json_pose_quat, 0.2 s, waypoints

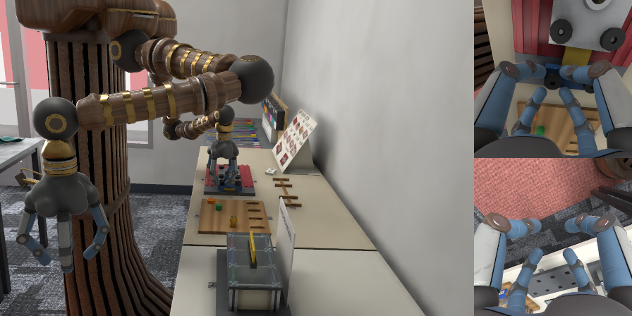R 48 -721 198, 0 0 -100, 94 34 0, 60, tips 0 -40 179, 40 0 179, 0 40 179, -40 0 179. L 368 147 59, 0 0 -100, 60 80 0, 38, tips 0 29 179, 29 0 179, 0 -29 179, -29 0 179. Base. Camera 349 -1459 644, 5 96 -29, 100 -3 5
{"right": {"position": [0.048, -0.721, 0.198], "rotation": [0.000, 0.573, 0.820, 0.001], "gripper": 0.060, "thumb": [0.000, -0.040, 0.179], "index": [0.040, 0.000, 0.179], "middle": [0.000, 0.040, 0.179], "ring": [-0.040, 0.000, 0.179]}, "left": {"position": [0.368, 0.147, 0.059], "rotation": [0.001, -0.316, -0.949, -0.001], "gripper": 0.038, "thumb": [0.000, 0.029, 0.179], "index": [0.029, 0.000, 0.179], "middle": [0.000, -0.029, 0.179], "ring": [-0.029, 0.000, 0.179]}, "base": [0.000, 0.000, 0.000]}

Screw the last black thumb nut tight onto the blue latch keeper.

{"right": {"position": [0.048, -0.721, 0.199], "rotation": [0.001, 0.573, 0.820, 0.000], "gripper": 0.061, "thumb": [0.000, -0.039, 0.179]}, "left": {"position": [0.368, 0.147, 0.057], "rotation": [0.001, -0.318, -0.948, -0.001], "gripper": 0.030, "thumb": [0.000, 0.024, 0.179], "index": [0.024, 0.000, 0.179], "middle": [0.000, -0.025, 0.179], "ring": [-0.023, 0.000, 0.179]}}
